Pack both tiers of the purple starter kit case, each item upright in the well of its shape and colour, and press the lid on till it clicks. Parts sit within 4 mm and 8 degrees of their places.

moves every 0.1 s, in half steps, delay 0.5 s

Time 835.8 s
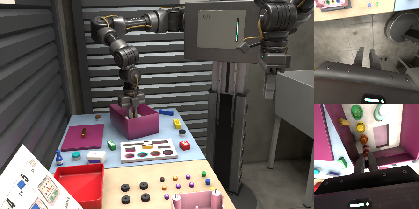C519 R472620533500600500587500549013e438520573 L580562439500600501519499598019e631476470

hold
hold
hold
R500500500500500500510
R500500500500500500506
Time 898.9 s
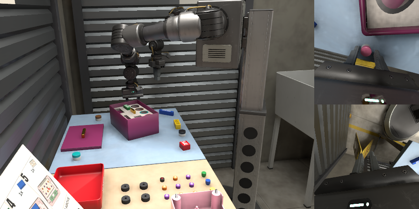C519 R498608675500600500563500423019e534513717 L465634605500600500403500477045e464530555

hold
L500498500500500500492
L500500500
hold
hold
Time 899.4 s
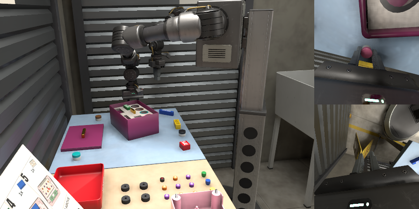C519 R498608675500600500563500423019e534513717 L465636605500600500403500477032e464531555

L500486500
L500470500
L499442498
L503420495500502500500e487438489
L505402488500506500500e485422481
L510400477499510498500e484420469
L521412453499516498500
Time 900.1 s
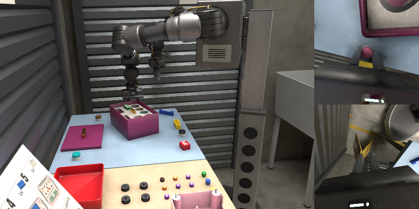C519 R498608675500600500563500423019e534513717 L465635605500600500403500477031e464531555

L529430430499524498500
L535454412500532500500
L539476403500536500500
L542494400498538499500
L543502398498538499500e489490426
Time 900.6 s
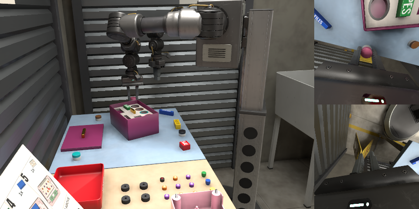C519 R498608675500600500563500423019e533513716 L466614603500600500402500481031e461515550

L544506400499538498500e494496429
L544508400499538498500
L542512400500538500500
L539516403500536500500
L534524417498530501500
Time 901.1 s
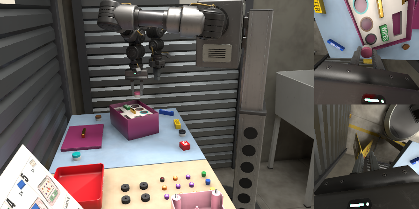C519 R498608675500600500563500423019e534513717 L475604582499600500400499508031e456506531

L526530435498524499500
L517530462498514499500
L508526483500506500500
hold
hold
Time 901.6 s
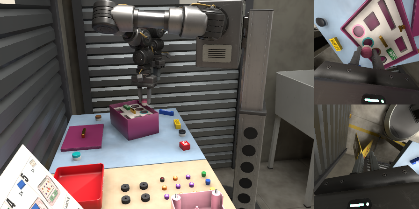C519 R498607675500600500563500423019e534513717 L485606556500600501408499540031e455507512

L500500500
hold
hold
hold
L499502498
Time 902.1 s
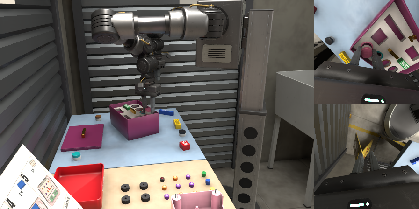C519 R498608675500600500563500423019e534513717 L489613547500600500414500551031e455515506

L499506496
L499510496
L499514498
L499516498
L500514500
L500508500
hold
